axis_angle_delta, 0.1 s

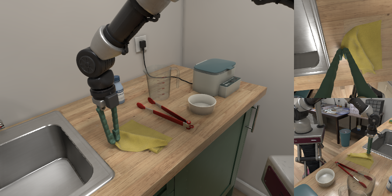R 319 563 37, 2 -1 -100, 77 -64 2, 0. Camera -135 401 422, 88 9 -47, 6 -100 -7

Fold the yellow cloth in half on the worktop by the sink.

position: 0.2 -0.2 -1.2; rotation: 0.07 -0.47 -0.88 0.3; gripper: 0.0
